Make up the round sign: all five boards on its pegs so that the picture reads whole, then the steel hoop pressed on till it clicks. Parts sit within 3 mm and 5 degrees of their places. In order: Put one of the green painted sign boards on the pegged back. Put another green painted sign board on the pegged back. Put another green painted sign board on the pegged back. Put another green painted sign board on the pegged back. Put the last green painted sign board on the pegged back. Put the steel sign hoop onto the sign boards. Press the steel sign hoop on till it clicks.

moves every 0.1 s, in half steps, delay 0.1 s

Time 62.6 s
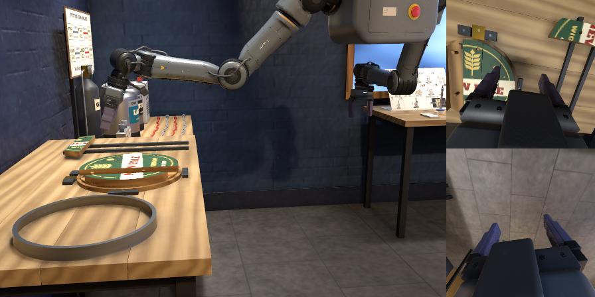C514 R667594778500600500593500536094e678545689 L404567604467594499493499600084e509529614

L432444560497502528500
L434446560497500528500
L432444560499500528500e481466541
L432444560499502528500e479462541
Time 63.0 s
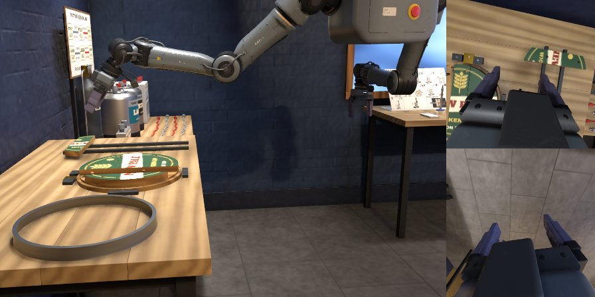C514 R667594778500600500593500536094e678545688 L389555618448585497494499600084e505523622

L432444560497502528500
L434444562497502528500
L434442562497502528500
L434444560497500528500
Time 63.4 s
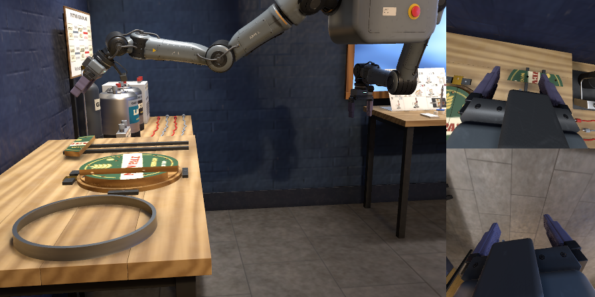C514 R667594778500600500593500536094e678545689 L374542632431572497495499600084e500514630

L434446558499500528500
L444452552499502524500
L459464539497502518500
L475480523500500510500
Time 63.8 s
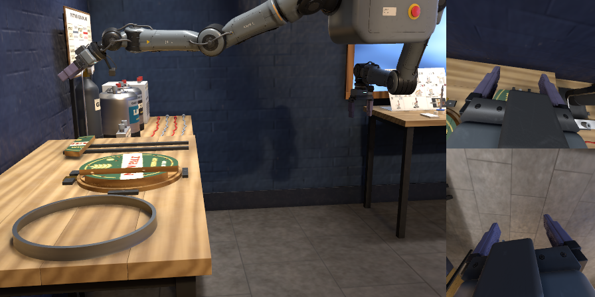C514 R667594778500600500593500536094e678545688 L360530644418557496495500600084e494500634

L490492510500500504500
hold
hold
hold
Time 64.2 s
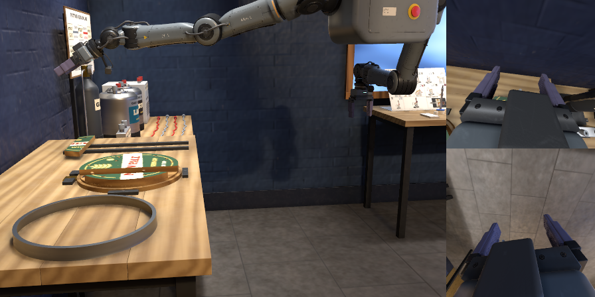C514 R667594778500600500593500536094e678545688 L357527647415553496495500600084e491493634

hold
R500502500 L500502500
R500510500e500510500 L500510500e502514500
R500520500e500522500 L500520500e502524500
R500528498e500530500 L500528500e500532502
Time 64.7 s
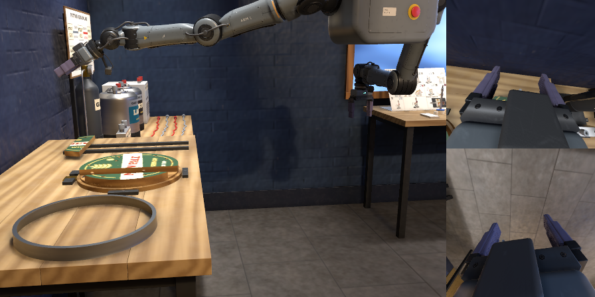C514 R667595778500600500593500536094e678546688 L357528647415553496495500600084e491494634

R500534500e500536500 L500536500e500538500
R500544500e500540500 L500544500e500542500
R500552500e502542500 L500552500e500540500
R500550500e500542500 L500550500e500540500
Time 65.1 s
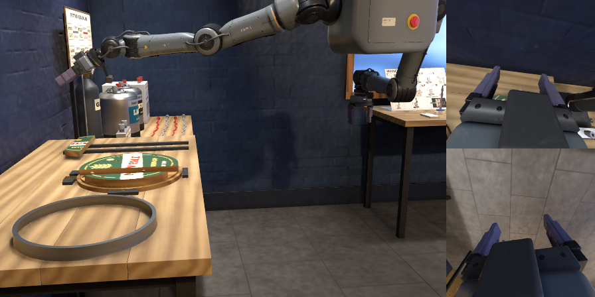C514 R667603778500600500593500536094e678554688 L357536647415553496495500600084e491502634

R500546500e500542500 L500546500e500542500
R500542500e500542500 L500542500e500542500
R500542500e500542500 L500542500e500544500
R500542500e500542500 L500540500e500542500
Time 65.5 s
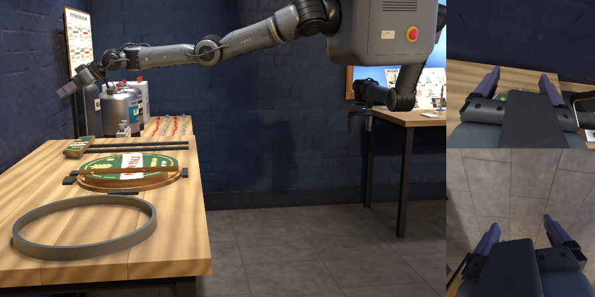C514 R667614778500600500593500536094e678564688 L357547647415553496495500600084e491512634

R500542500e500542500 L500542500e500542500
R500538500e500542500 L500540500e500542500
R500538500e500540500 L500540500e500542500
R500542500e500540500 L500542500e500540500
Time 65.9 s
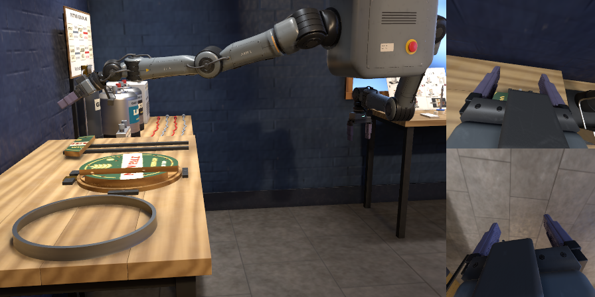C514 R667623778500600500593500536094e678573688 L357556647415553496495500600084e491521634

R500540500e500540500 L500540500e500540500
R500538500e500540500 L500538500e500540500
R500540500e500540500 L500538500e500540500
R500540500e500540500 L500540500e500540500
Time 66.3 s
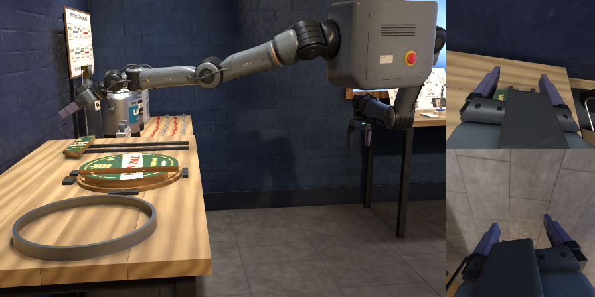C514 R667632778500600500593500536094e678582688 L357566647415553496495500600084e491530634

R500540500e500540500 L500540500e500540500
R500540500e500540500 L500540500e500540500
R500540500e500540500 L500540500e500540500
R500538500e500540500 L500538500e500540500
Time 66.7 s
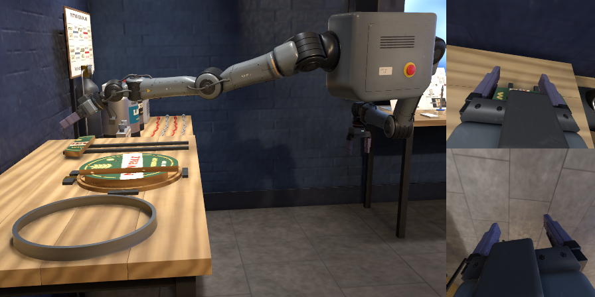C514 R667641778500600500593500536094e678591688 L357575647415553496495500600084e491539634

R500538500e500540500 L500538500e500540502
R500534500e500540500 L500534500e500542502
R500524500e500536500 L500526500e500538502
R500514500e500522500 L500514500e500524502
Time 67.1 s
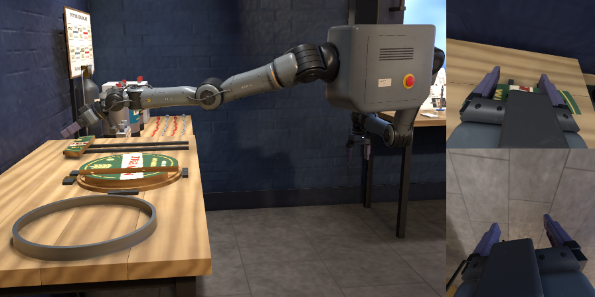C514 R667650778500600500593500536094e678600688 L357583647415553496496500600084e491548634

hold
hold
hold
hold
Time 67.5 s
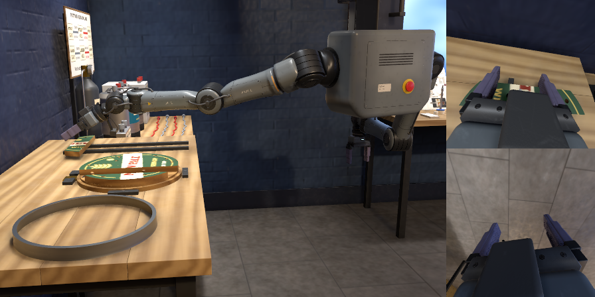C514 R667651778500600500593500536094e678603688 L357584647415553496495500600084e492551634

L500502500
L500500502502502500500
L504492504506504496500
L510490508510506492500
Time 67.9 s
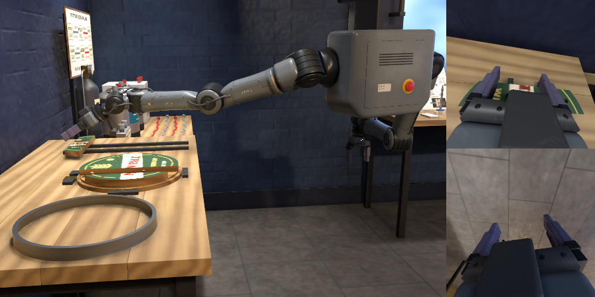C514 R667651778500600500593500536094e678603688 L357584648416553498497499600084e492552634

L514494512516510488500
L519502519522514487500
L521504519524514485500
L521506517524514485500
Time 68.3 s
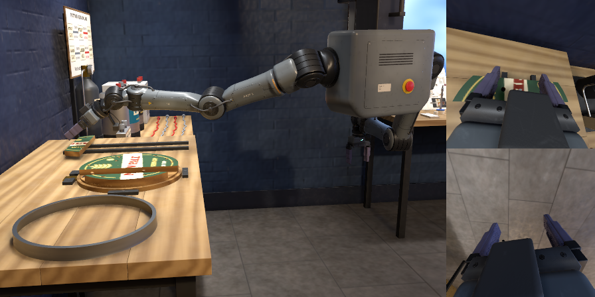C514 R667652778500600500593500536094e678603688 L361583651421560512504485599084e493555635

L519504517524514487500
L518508517520512489500
L512520510512508492500
L504526504
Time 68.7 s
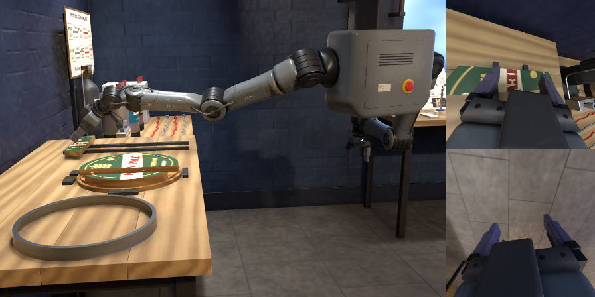C514 R667652778500600500593500536094e678603688 L365585654429564530511469594084e494557635

L502518500
L504506500
L518506503
L534506503
